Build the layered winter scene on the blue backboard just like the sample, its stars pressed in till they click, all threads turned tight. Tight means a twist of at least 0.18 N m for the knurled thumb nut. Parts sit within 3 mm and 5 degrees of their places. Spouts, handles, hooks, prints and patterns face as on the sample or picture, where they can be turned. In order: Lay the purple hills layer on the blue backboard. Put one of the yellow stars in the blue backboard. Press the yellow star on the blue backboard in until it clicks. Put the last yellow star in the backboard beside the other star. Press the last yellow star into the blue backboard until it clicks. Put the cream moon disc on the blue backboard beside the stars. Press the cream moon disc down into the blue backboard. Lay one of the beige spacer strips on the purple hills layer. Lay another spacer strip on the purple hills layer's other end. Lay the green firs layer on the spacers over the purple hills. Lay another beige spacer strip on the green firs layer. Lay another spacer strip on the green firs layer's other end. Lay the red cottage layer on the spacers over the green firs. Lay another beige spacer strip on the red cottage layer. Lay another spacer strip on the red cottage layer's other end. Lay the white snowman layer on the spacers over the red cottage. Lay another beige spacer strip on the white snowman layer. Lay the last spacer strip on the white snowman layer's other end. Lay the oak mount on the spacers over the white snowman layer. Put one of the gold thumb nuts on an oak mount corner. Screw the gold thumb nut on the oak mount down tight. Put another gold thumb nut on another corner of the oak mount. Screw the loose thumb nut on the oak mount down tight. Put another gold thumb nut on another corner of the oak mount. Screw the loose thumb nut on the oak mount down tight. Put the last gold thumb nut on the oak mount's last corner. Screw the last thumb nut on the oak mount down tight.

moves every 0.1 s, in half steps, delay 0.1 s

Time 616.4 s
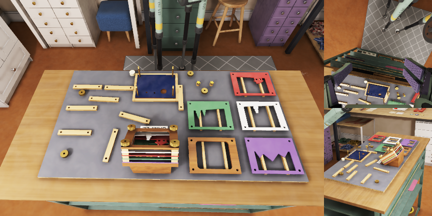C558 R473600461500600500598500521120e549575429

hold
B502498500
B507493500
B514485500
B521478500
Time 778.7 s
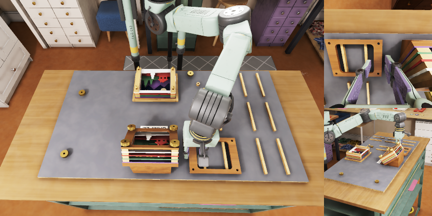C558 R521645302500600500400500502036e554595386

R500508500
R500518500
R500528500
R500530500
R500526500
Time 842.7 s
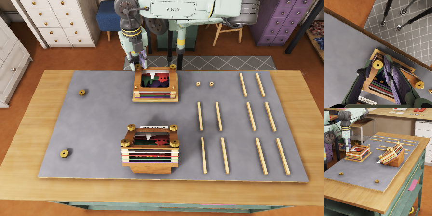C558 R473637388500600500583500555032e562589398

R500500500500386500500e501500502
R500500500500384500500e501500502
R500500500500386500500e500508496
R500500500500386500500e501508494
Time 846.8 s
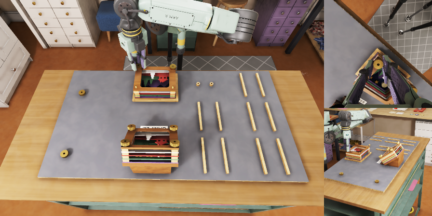C558 R473637388500600500584500554023e560599390

R502500499500616500500e499502498
R502500499500614500500e499502498
R502500499500616500500e501498502
R500500500498614501500e502498503
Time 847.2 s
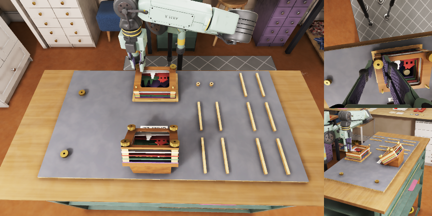C558 R473637388500600501596500473023e560599390

R500500500498614501500e499498503
R500500500500616500500e497516488
R500500500500610500510
R500500500500568500509
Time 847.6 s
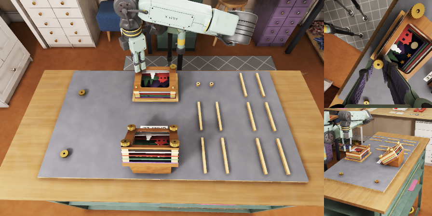C558 R473637388500600500544500410023e560600389

R500500500500526500500
hold
R500500500500500500500
hold
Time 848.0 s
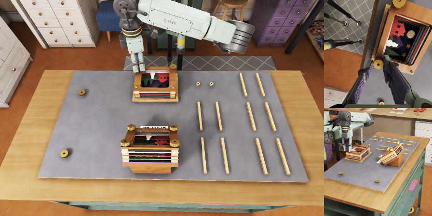C558 R473637388500600500525500403031e558606385

hold
hold
R500500500500452500500e511462529
R500500500500406500500
R500498500500386500500e517422560
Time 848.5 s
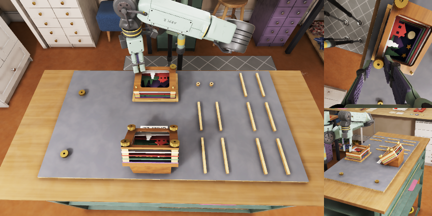C558 R473637388500600500536500407033e559603387

R500498500500386500500
R500500500500384500500e505458535
R500500500500384500500e502490511
R499500498501384502500e503502501
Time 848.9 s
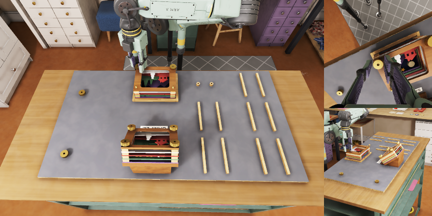C558 R473637388501600500594499465033e561589398

R499500498500382500500e504502500
R500500500500384500500e502502499
R500500500500386500500e501502502
R502500499500384500500e502500503
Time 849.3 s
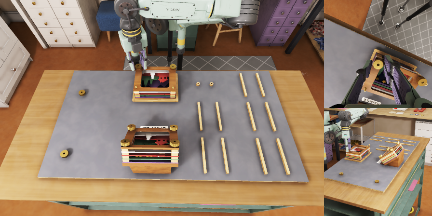C558 R473637388500600500588500547033e562589398

R500500500500386500500e501506497
R500500500500388500500e500506496
R500500500500384500500e500500500
R500500500500384500500e500496504
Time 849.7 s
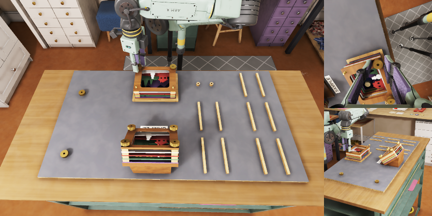C558 R473637388500600500523500597033e562590398

R500500500500386500500e500496504
R500500500500384500500e501498502
R500500500500382500500e501498502
R500500500500386500500e500500500
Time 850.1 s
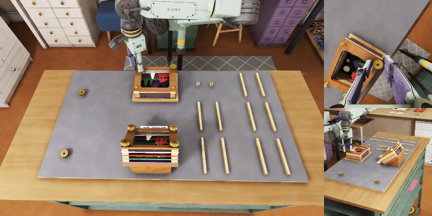C558 R473637388500600500442500582033e562589399

R500500500500386500500e500506496
R500500500500384500500e500506496
R500500500500384500500e499502498
R500500500500386500500e500498500
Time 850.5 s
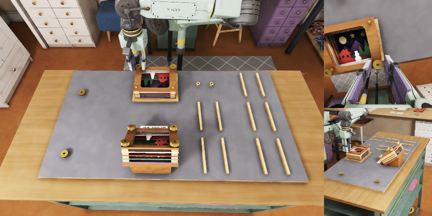C558 R473637388499600500401499511033e562590398

R501500502500386500500e499494503
R501500502500384500500e500494504
R500500500500392500482e499498503
R500500500500432500500
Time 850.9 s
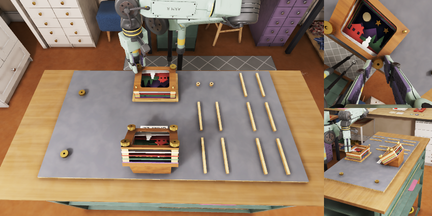C558 R473637388500600499426499433033e562589399

R500500500500472500500e500500500
hold
hold
hold
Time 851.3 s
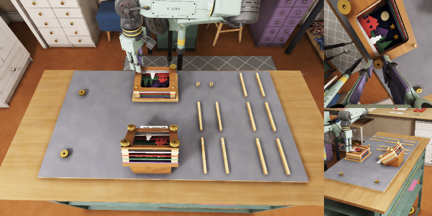C558 R473637388500600499450499414024e562589399

hold
hold
R500500500500548500500
R500500500500596500500
R499500498500616500500e493556455
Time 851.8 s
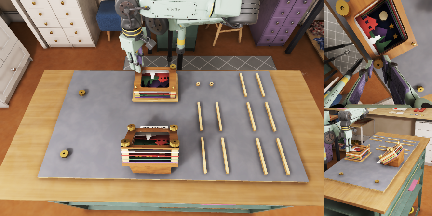C558 R473637388500600499439499421023e562591397

R499500498500614500500e496526479
R500500500500616500500e496508493
R500500500500614500500e499504498
R500500500500614500500e499504498
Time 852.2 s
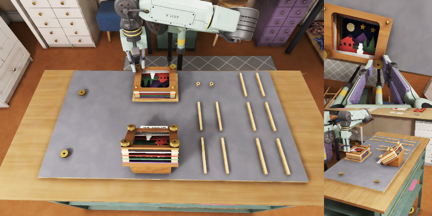C558 R473637388500600499400500494023e561598391

R500500500500614500500e498504497
R498500501500616500500e498502497
R499500503500616500500e497498499
R499500503500616500500e498496501
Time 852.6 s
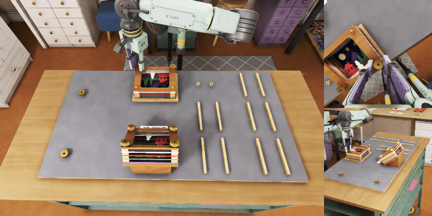C558 R473637387499600500429500570023e561599391

R500500500500616500500e498498501
R500500500500614500500e499502498
R500500500499616498500e497502495
R501500502499618498500e497502495
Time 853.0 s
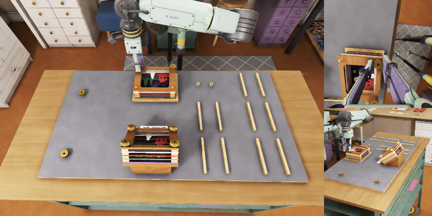C558 R473637387499600500505500600023e561599391

R501500502500614500500e499502498
R500500500500614500500e500500500
R500500500500618500500e501498502
R500500500500618500500e501496502
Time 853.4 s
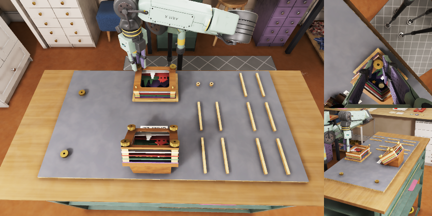C558 R473637388500600500579500562023e560600390

R502500499500616500500e501498502
R502500499500614500500e502492506
R502500499500616500500e503492508
R500500500500616500500e504498502
